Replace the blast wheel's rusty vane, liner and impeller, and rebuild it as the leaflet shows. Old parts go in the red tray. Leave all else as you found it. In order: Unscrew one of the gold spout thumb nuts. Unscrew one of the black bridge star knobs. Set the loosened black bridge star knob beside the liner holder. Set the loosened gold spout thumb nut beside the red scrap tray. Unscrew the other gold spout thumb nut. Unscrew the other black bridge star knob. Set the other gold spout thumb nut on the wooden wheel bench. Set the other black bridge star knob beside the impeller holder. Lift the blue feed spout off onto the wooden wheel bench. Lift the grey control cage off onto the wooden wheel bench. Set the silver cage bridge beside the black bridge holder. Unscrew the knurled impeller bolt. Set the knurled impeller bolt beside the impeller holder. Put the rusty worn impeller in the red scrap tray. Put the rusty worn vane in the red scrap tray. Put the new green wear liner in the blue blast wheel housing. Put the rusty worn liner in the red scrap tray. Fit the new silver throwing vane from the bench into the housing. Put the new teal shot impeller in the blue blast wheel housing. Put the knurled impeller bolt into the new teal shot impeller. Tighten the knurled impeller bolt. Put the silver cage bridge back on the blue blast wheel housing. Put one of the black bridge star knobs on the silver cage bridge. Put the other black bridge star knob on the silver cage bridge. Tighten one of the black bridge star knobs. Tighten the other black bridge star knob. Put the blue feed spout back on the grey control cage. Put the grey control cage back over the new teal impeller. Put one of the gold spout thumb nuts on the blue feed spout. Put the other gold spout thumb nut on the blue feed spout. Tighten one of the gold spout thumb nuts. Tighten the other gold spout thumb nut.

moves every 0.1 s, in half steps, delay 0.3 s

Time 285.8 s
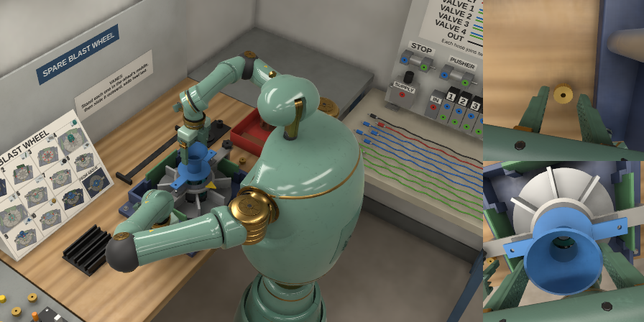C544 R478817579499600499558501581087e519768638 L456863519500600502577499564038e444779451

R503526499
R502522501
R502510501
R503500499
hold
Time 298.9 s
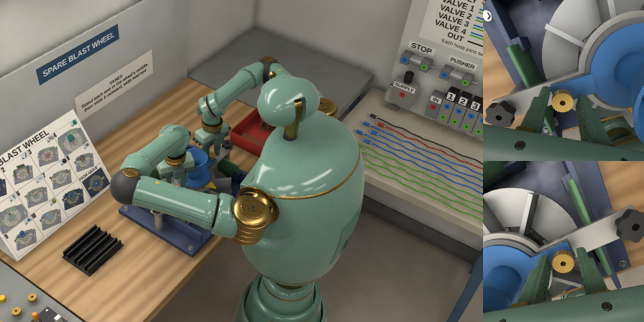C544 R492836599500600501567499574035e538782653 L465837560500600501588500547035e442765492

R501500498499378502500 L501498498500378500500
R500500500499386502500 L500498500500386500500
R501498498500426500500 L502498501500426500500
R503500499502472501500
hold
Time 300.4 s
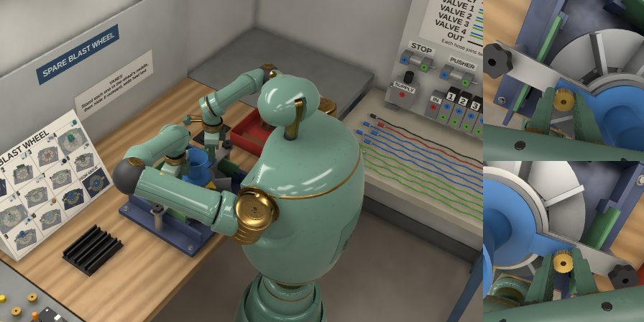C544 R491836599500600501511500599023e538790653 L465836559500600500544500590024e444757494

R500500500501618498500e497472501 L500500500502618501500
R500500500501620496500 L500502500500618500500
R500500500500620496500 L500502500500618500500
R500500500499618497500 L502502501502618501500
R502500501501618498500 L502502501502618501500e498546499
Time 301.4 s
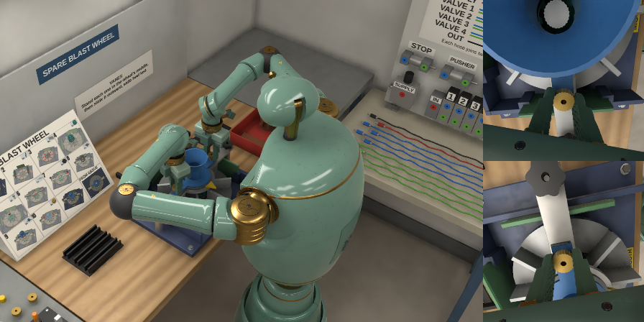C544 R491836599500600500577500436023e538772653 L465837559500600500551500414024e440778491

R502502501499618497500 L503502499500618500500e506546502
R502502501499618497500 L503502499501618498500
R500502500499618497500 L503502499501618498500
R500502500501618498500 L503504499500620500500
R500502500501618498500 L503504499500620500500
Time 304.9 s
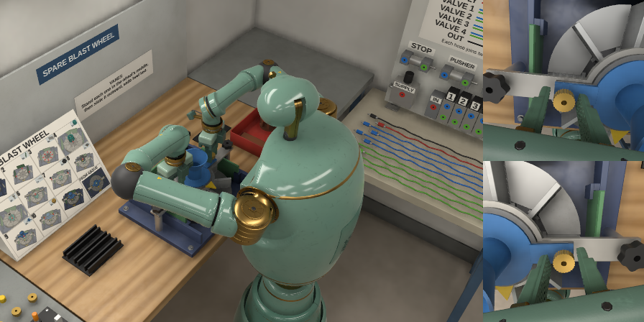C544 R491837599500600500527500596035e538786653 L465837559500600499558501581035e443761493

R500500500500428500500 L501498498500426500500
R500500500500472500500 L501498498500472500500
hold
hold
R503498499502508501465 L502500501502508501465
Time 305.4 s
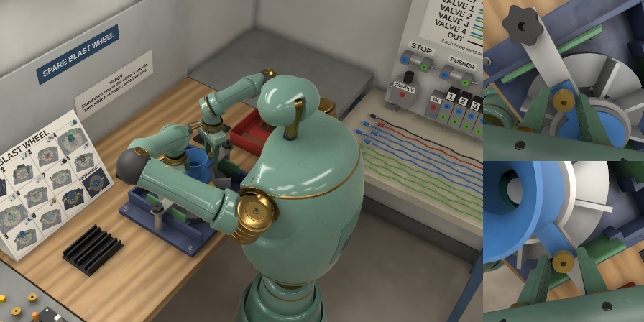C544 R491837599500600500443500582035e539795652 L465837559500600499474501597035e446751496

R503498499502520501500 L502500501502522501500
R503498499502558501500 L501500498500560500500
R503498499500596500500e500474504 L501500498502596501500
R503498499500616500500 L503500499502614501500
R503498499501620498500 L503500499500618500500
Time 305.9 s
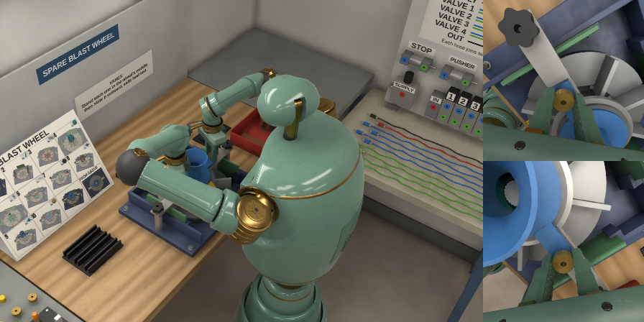C544 R491837599499600501452499588024e538794652 L465837559500600500485500599024e446751496

R503498499501620498500 L503500499500620500500
R503498499501620498500 L503500499502620501500
R503498499501618498500 L503500499502618501500
R503498499501618498500e497472501 L503500499500620500500
R503498499501618498500 L503500499500618500500
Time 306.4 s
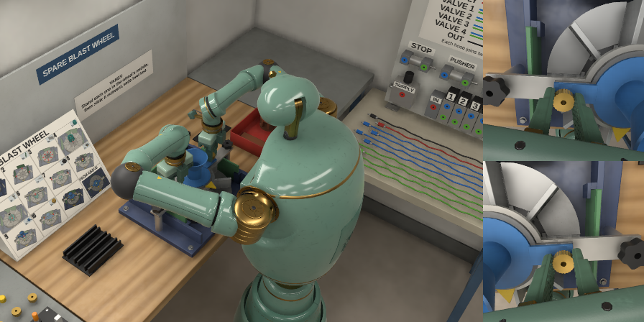C544 R491837599500600501551500586024e538785653 L465837559500600500578500563024e443761493

R503498499501618498500 L503500499500618500500
R503498499501618498500 L503500499500618500500
R503498499501618498500 L503500499500618500500e497546497
R503498499499618497500 L503500499500618500500
R503498499499618497500 L503500499502620501500
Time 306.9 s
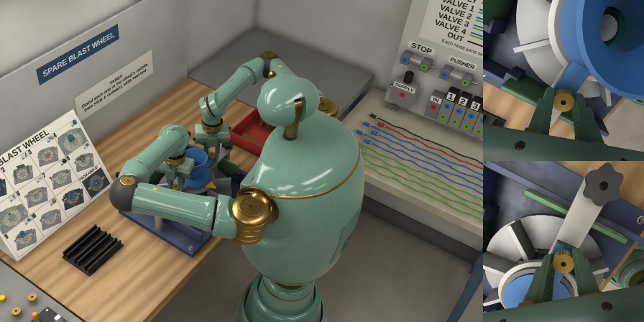C544 R491837599500600500600500495024e538777654 L465837559500600500592500461024e441771491

R503498499499620497500 L503500499502620501500
R503498499499620497500 L503500499500620500500
R503498499499618497500 L503502499500618500500
R503498499498618499500e501476496 L503502499500618500500
R503498499500618500500 L503502499500618500500
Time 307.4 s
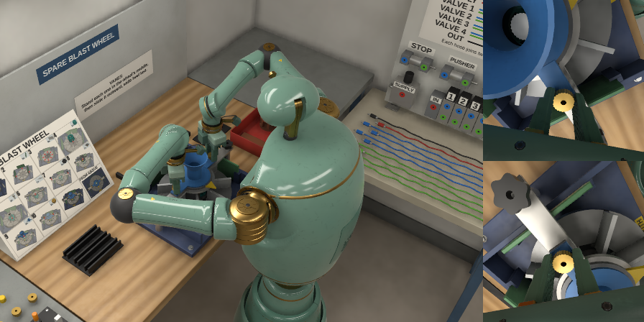C544 R491837599500600500543500410024e538768653 L465837559500600500509500400024e440781491

R503498499500618500500 L503502499500618500500e507546503
R503498499500618500500 L503502499500618500500
R503498499500618500500 L503502499500618500500
R503498499500620500500 L503502499500620500500
R503498499500612500500 L503502499500612500500e513544505
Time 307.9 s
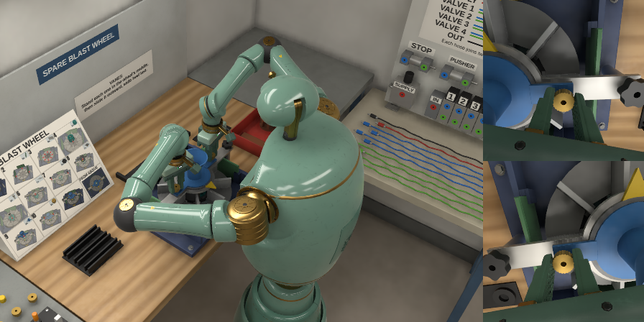C544 R491837599499600500441499420024e537760651 L465837560500600500417500445024e441791491

R503498499500570500500 L503502499500570500500
R502498501500526500500 L503502499500528500500
hold
R503498499500500500500
hold
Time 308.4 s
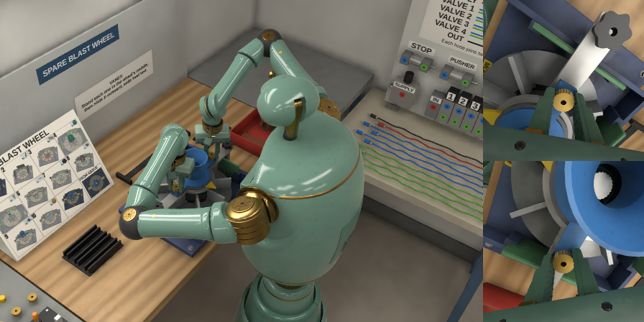C544 R491837598499600500400499492024e536752647 L465837560500600500404500526024e444800492

hold
R502498501500462500511 L503500499500462500511
R500498500498424499500 L503498499500424500500
R500498500498396499500 L503498499500396500500
R501500498500384500500 L500498500500384500500e491464495
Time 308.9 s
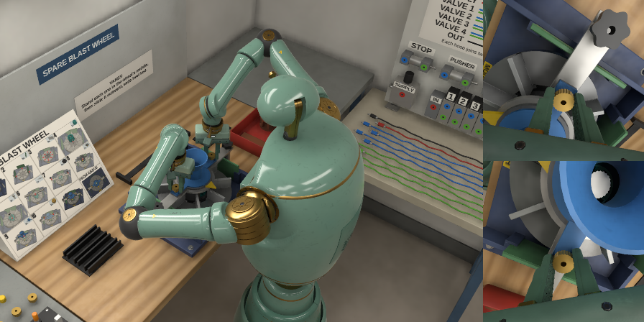C544 R491837598499600500400499491024e536752647 L465837560500600500403500526024e444801492

R501500498500378500500 L500498500501378498500
R501498498500376500500 L501498498501376498500
R502500501499376502500 L503498499500376500500
R502500501499376502500e506544513 L502498501498376499500
R502500501500378500500 L500498500498378499500
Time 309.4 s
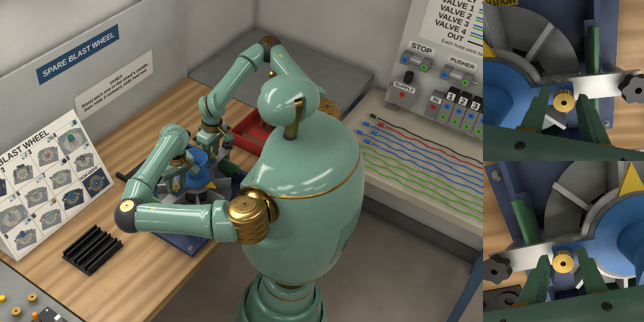C544 R491837598500600499453500412035e537759650 L465837560500600500425500433035e442792491

R500500500500378500500 L500498500500378500500e498466499
R501500498500378500500 L501498498500378500500
R501500498499378502500 L501500498500378500500
R500500500499378502500 L500500500500378500500
R502500501500378500500 L502498501500378500500
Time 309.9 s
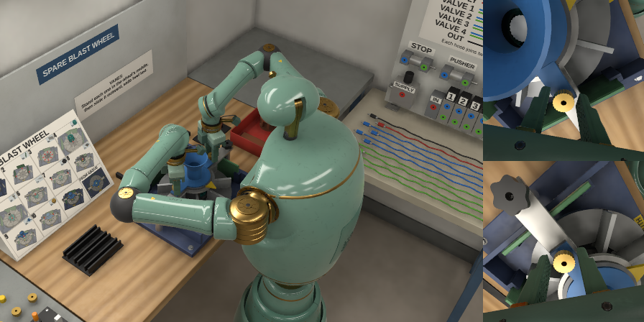C544 R491837599501600500559499419035e538769653 L465837560500600500528500404035e440781491

R503498499500378500500 L501498498498378499500
R501498498499376502500 L501498498499378497500
R500500500499378502500 L502498501501378498500e505466504
R500500500500378500500 L502498501500376500500
R500500500500378500500 L502500501498378499500
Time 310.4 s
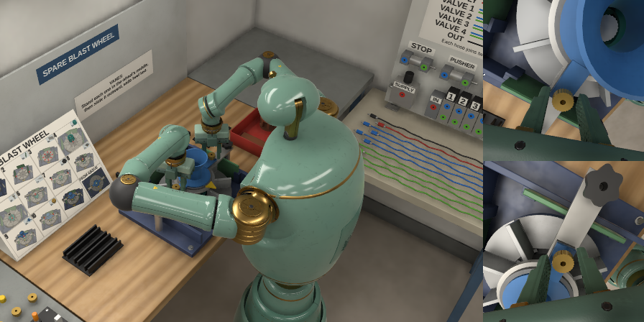C544 R491836599501600500598499518035e538777653 L465837559500600500599500483035e441770491

R500500500499376502500 L501500498500378500500
R503500499497376501500e505542498 L501498498500378500500
R503498499499376502500 L501498498500376500500
R500500500499378502500 L500498500500376500500
R500500500499386502500 L500498500500386500500
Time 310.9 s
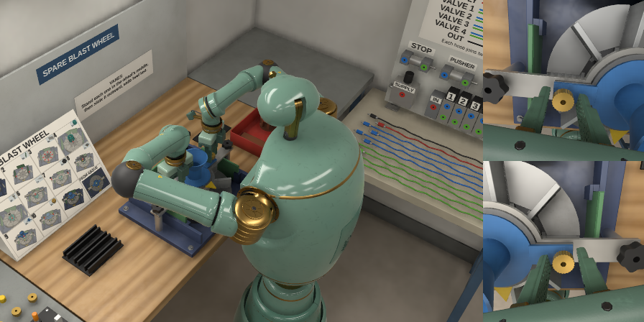C544 R491837599500600501527499596035e538786653 L465837559500600500559500581035e443760493

R501500498500426500500 L502498501501428498500
L501500498501472498500
L501500498
hold
R500498500500502500465 L502498501499502502465
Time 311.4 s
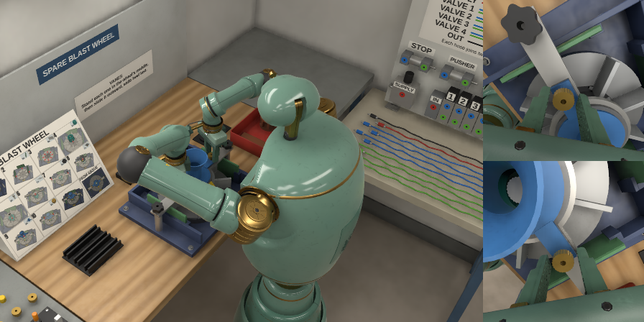C544 R491837599500600500442499582035e539795652 L465837559500600500474500597035e447750496

R502498501500508500500 L500498500499508502500
R502498501499520502500 L500498500499522502500
R502498501500558500500e501490503 L498498499500558500500
R502500501501596498500 L500498500500596500500
R500500500501614498500 L500498500500614500500
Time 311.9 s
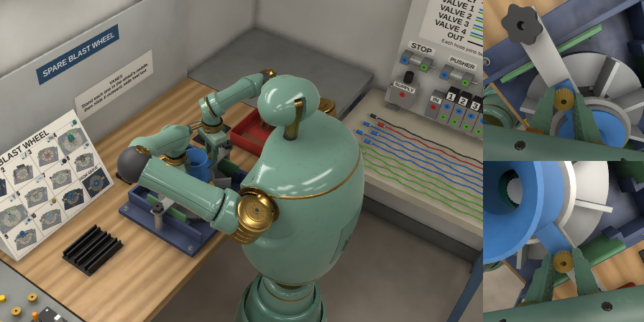C544 R491837599500600500446499584024e538794652 L465837559500600500478500597023e447750496

R500500500501618498500 L500498500500620500500
R500500500501618498500 L500498500500618500500
R500500500501620498500 L499498502500620500500
R502500501501620498500 L499498502500618500500
R502500501501618498500e497472501 L499498502500618500500e492546493
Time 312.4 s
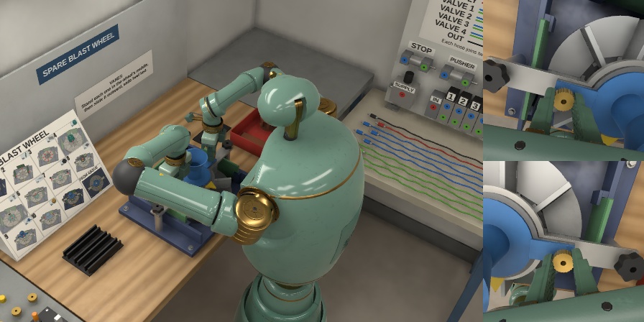C544 R491837599500600500532500595023e538788653 L465837559500600500563500578023e444758494

R502500501501618498500 L501498503500618500500
R502500501501618498500 L501498503501618498500
R502500501501620498500 L501498503501618498500
R502500501501618498500 L501498503501618498500
R502500501499620497500 L502498501501620498500
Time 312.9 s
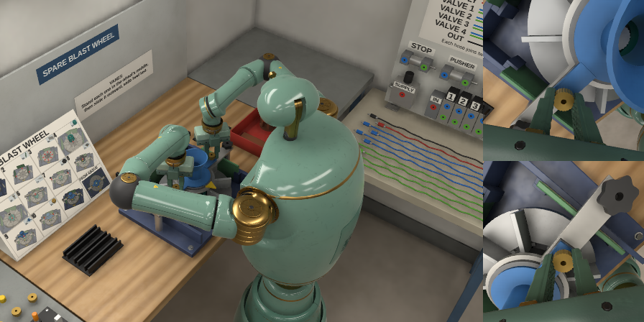C544 R491837598500600500599500517023e538780654 L465837559500600499598500482023e441769492

R502500501499618497500 L502498501501618498500
R502500501499618497500 L504498501501618498500
R502500501499618497500 L504498501500620500500
R502500501499620497500e498474495 L504498501500620500500e504544501
R502500501499618497500 L504498501500618500500
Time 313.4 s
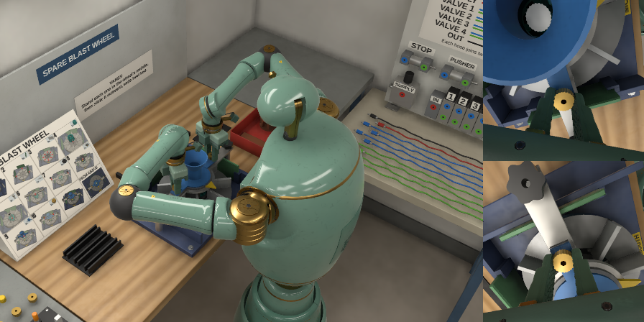C544 R491837598499600500561500421023e538771653 L465837559500600500531500405023e440779491

R502500501499618497500 L504498500500620500500
R502500501499620497500 L503498499500620500500
R502500501499620497500 L503498499498618499500e509540505
R502500501499618497500 L503498499498618499500
R502500501500618500500 L503498499498618499500
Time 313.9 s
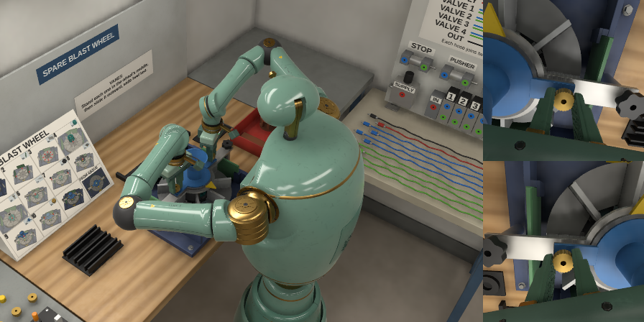C544 R491837599499600500459499409023e537763652 L465837560500600500430499429023e441789491

R502500501500610500500 L503498499501612498500
R502500501500570500500 L503498499501572498500
R502500501500528500500
hold
L501498498500500500500
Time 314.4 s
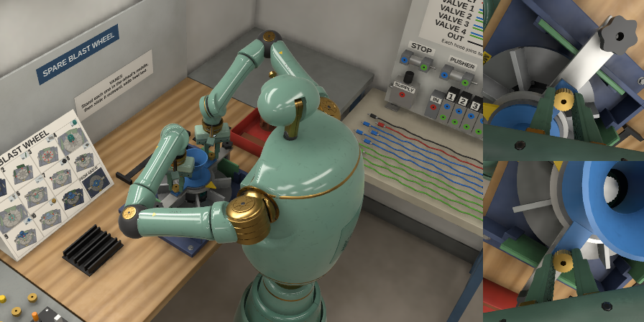C544 R491837599499600499401499487023e537754648 L465837560499600500403500523023e444799492

hold
R501500498500492500512 L501498498498492499512
R501500498501462498500 L501498498498462499500e496490499
R501498498501428498500 L503500499500428500500
R501498498500400500500 L503500499500400500500
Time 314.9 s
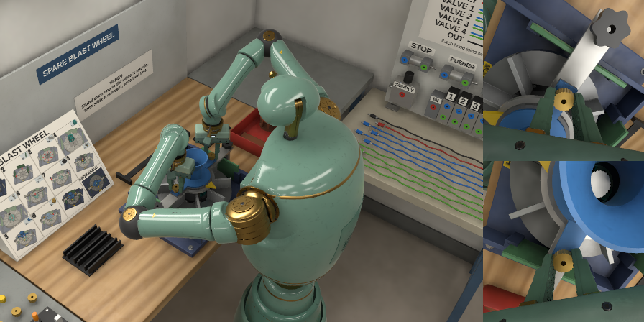C544 R491837599499600499400499493024e536752648 L465837560500600500404500528024e444800492

R501498498500384500500 L501498498500384500500
R501500498500378500500 L501498498500378500500e491462495
R501500498498378499500 L500498500500378500500
R503500499498378499500 L502500501500378500500
R502500501499376502500e503544510 L502498501500376500500
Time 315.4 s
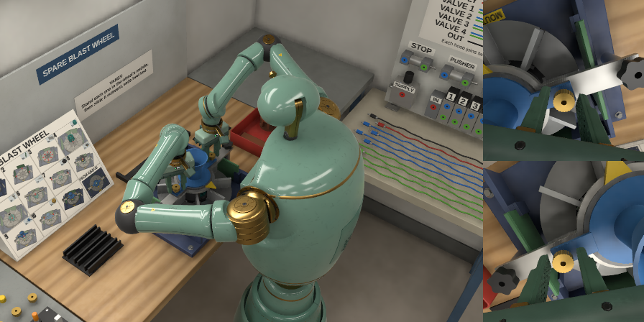C544 R491837598500600500435500424035e536758650 L465837559500600499413500451035e442793492

R500500500499376502500 L501498498500376500500
R500500500500378500500 L501498498500378500500
R501498498500378500500 L500498500500378500500e499464502
R503498499498378499500 L500498500498378499500
R502500501498376499500 L501498498498376499500
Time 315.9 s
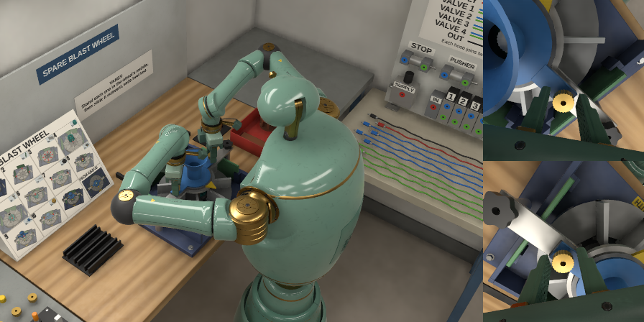C544 R491837598501600500540499408035e537768652 L465837559500600500506500400035e440783491

R500500500499376502500 L501498498500378500500
R500500500499378502500 L501500498500378500500
R503500499500378500500 L502498501500378500500
R502500501500378500500 L502498501500378500500e506466507
R500500500499378502500 L502498501500378500500
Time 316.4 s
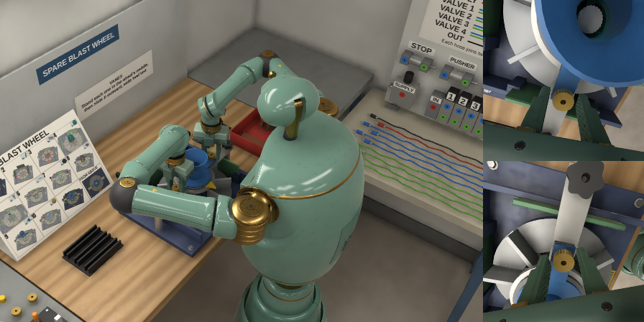C544 R491837598501600500600499496035e537776653 L465837559500600500592500461035e441772491

R501500498497378501500 L501498498500378500500
R501500498500378500500e501538498 L501498498500376500500
R500498500500376500500 L500498500500376500500
R500498500500376500500 L500500500501378498500
R501500498497376501500 L500498500501378498500
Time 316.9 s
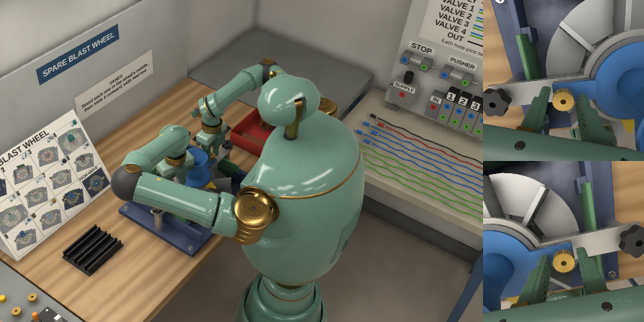C544 R491837598501600501548499588035e538785653 L465837559499600500575500566035e442762493

R501500498497386501500e505542493 L503498499498386499500
R500500500500428500500 L503498499500428500500
R500500500500472500500 L500498500500472500500
hold
hold
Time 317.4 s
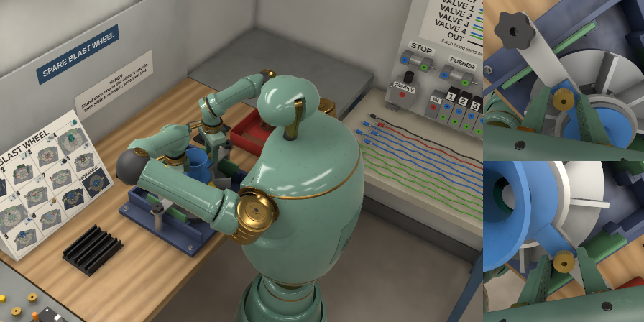C544 R491837598500600500447500585035e538795652 L465837559500600499479501598035e446751496

R504500501502508501465 L503502499502508501465
R504500501501522503500 L503502499502520501500
R502500501499558502500 L503502499500556500500
R503500499500594500500 L503502499500594500500
R503500499501614498500 L503502499500614500500
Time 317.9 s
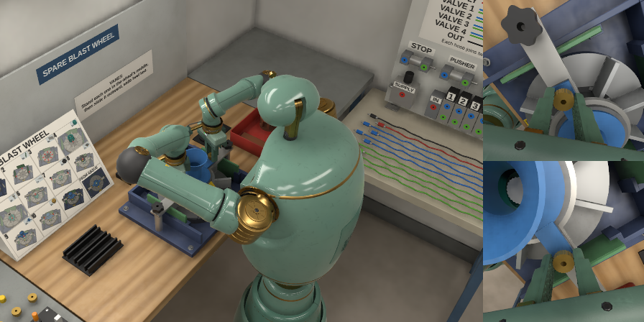C544 R491837599500600501445499584024e538796651 L465837559500600500478500597024e447750496

R503500499501618498500e498468506 L503502499502618501500
R503500499501618498500 L503502499502618501500
R503500499501616498500 L503502499500616500500
R503500499501614498500 L503502499500616500500
R503500499501616498500 L503502499500618500500
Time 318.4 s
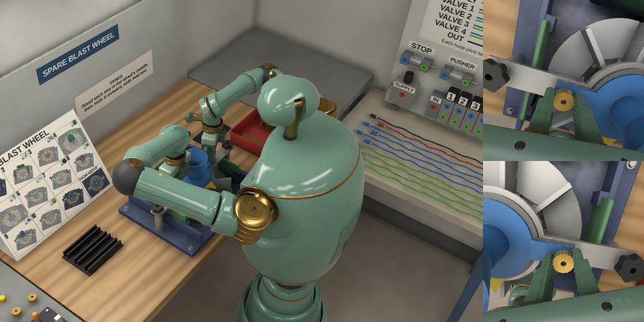C544 R491837599499600501531499595024e538789653 L465837559500600500560500580024e444758494

R503500499501616498500 L503502499500618500500
R503500499501616498500e501474503 L503502499500618500500
R503500499501614498500 L503502499500618500500
R503500499501614498500 L503502499502618501500
R503500499499616497500 L503502499502618501500
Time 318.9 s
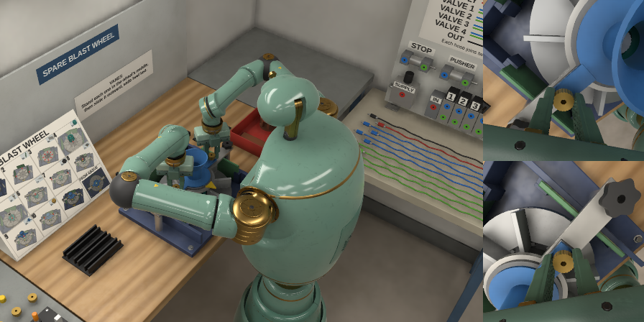C544 R491837599500600501598500520024e538780654 L465837559500600500599500487024e441768492

R503500499499616497500 L503502499500616500500e498546495
R503500499499616497500 L503502499500618500500
R503500499499616497500 L503502499500618500500
R503500499501616498500 L503502499500616500500
R503500499501616498500 L503502499500618500500
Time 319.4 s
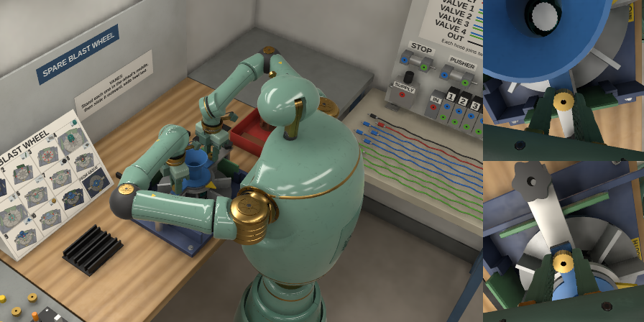C544 R491837599500600500566500425024e538772653 L465837559500600500538500407024e440778491

R503500499500616500500 L503502499500618500500
R503500499500614500500e500476496 L503502499500618500500e506544502
R503500499500616500500 L503502499500618500500
R503500499500616500500 L503502499500618500500
R503500499500616500500 L503502499500618500500
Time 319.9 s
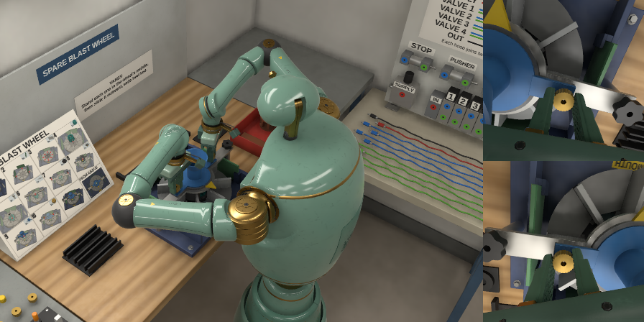C544 R491837599500600500467500405024e537763652 L465837559500600500438500421024e441787491

R503500499500612500500 L503502499500614500500e511544504
R502500501500592500500 L503502499500594500500
R502500501500566500500 L503502499500570500500
R502500501500538500500 L502502501500542500500
hold
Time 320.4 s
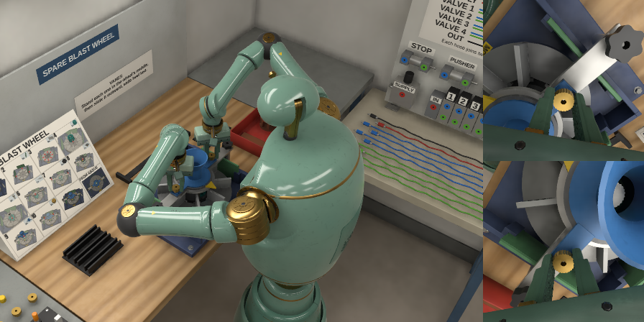C544 R491837599499600500402499479024e536756649 L465837559500600499401500511024e443797492

hold
hold
R503500499500502500511 L502502501500468500511
L504502501501432498500
L502500501500410500500
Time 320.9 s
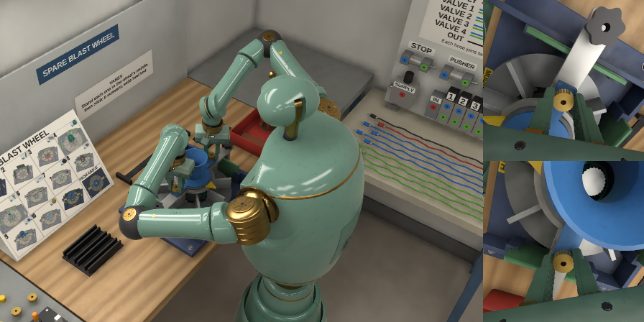C544 R491837599499600500400499501024e536753648 L465837559500600500406500535024e444800492

L501498498500404500500e491472495
L499498497500400500500
L500498500500406500500
L500498500500440500500
hold
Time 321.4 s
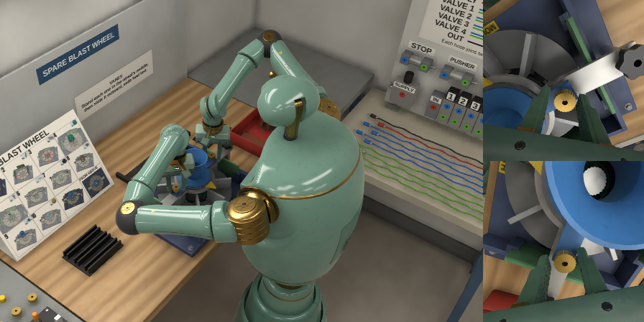C544 R492837598499600500400499502035e536753648 L465837560500600500405500468035e442795492

hold
L503500499500500500500
hold
hold
L500498500502506501465
L498498499502514501500
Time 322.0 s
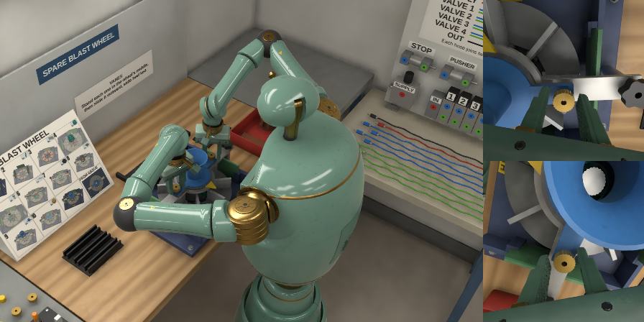C544 R492837598499600500400499502035e536753648 L465837559500600500423500437035e441790491

L500498500500532500500
L500498500500548500500
L502498501500556500500e506524502
L502498501500554500500
L502498501500536500500
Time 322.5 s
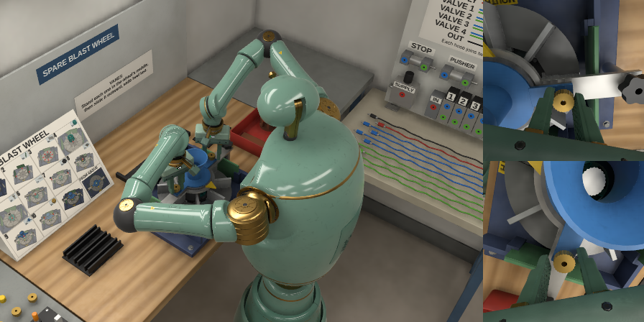C544 R492837598499600500400499502035e536753648 L465837559500600500416500445024e441791491

hold
hold
hold
L503498499500526500500
L503500499500552500500
